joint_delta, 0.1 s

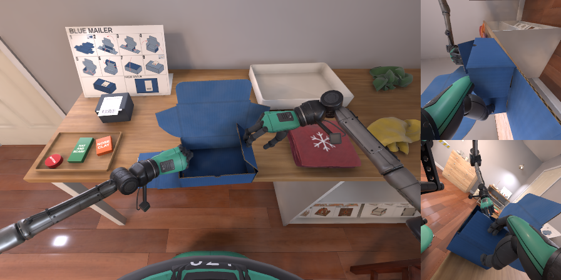R joints 29 40 -27 85 103 -80 -79, 446 -151 121, -3 38 -93, -5 92 38, 52, tips 15 13 124, 23 80 125, 6 81 125, -10 41 66, -22 39 60. L joints 14 50 -52 105 58 -3 -77, 459 96 42, 82 -12 -56, 2 98 -18, 0, tips 10 -39 123, 24 -52 126, 6 -53 125, -10 -43 56, -22 -42 51. Torso joints 316. Base. Head 0 49. Camera 100 -1 585, 62 0 -79, 0 -100 0

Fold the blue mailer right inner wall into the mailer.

R503483477494467518504501t500499500i500501500m500500500r500500500l500500500 L511498476481500520492500t506490497i498507497m500505498r500500500l501500500 B500500500 E500499
